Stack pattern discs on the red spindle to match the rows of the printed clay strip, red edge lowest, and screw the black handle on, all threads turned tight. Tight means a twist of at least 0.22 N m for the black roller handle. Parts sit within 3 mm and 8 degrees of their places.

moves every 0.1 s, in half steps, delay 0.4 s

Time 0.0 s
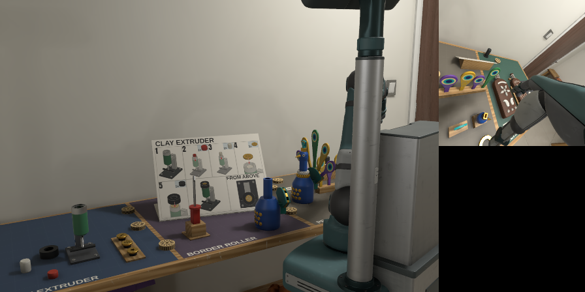C511 R650573644500600500544500590096t515488623i521606624m504606625e603511537

hold
Rm500498500
Ri498500500m500481499
Ri496500500m500456485
Ri495500500m501445462
Rm502459456
Ri498500500m502483469
Rm501496487
Rm500499494
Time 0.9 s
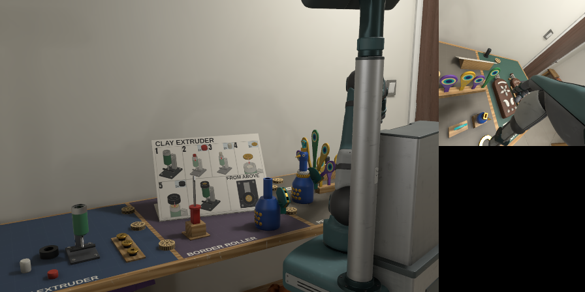C511 R650573644500600500544500590086t515488623i518605624m504572617e603511537

Rm500500496
R500496500m500500497
R500486500e500486500
R500472500e500472500
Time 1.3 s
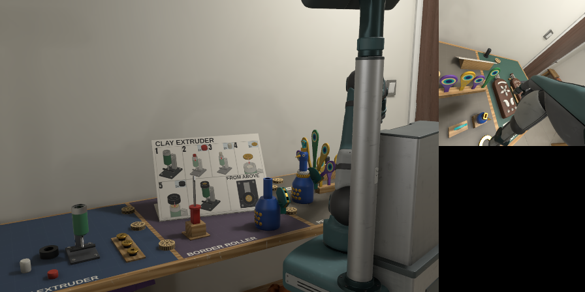C511 R650573644500600500544500590072t515488623i516605624m506544578e603511537

R500462500e500462500
R500452500e500460500
R500448500e498458499
R500454500e500458500
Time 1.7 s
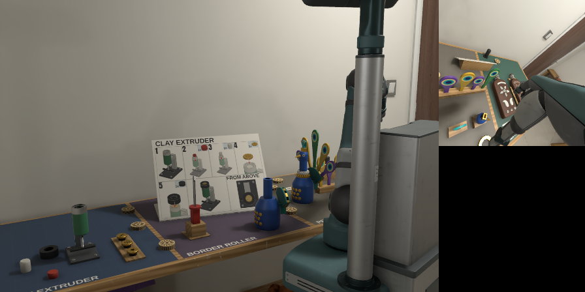C511 R650571644500600500544500590072t515488623i516605624m506544575e603510537

R500460500e500458500
R500460500e500458500
R498460499e500458500
R498460499e500458500
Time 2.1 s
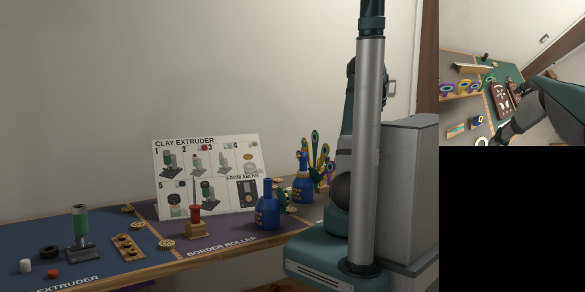C511 R650561644500600500544500590072t515488623i516605624m506544575e603501537

R500460500e500458500
R500458500e500458500
R500458500e500458500
R500458500e500458500
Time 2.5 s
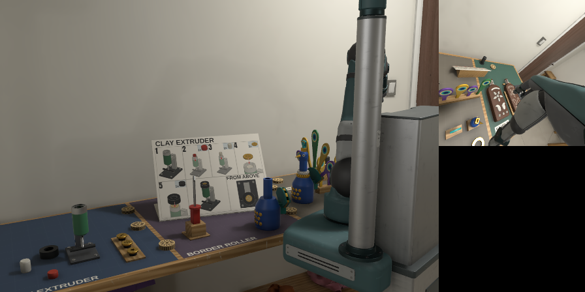C511 R650552644500600500544500590072t515488623i516605624m506544575e603492537

R500460500e500458500
R500464500e500458500
R500474500e502462501
R500488500
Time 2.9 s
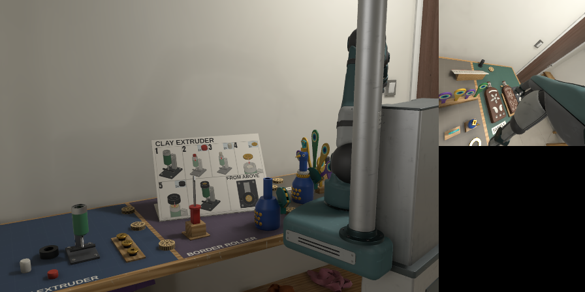C511 R650543644500600500544500590072t515488623i516605624m506544575e603483537

hold
hold
hold
hold
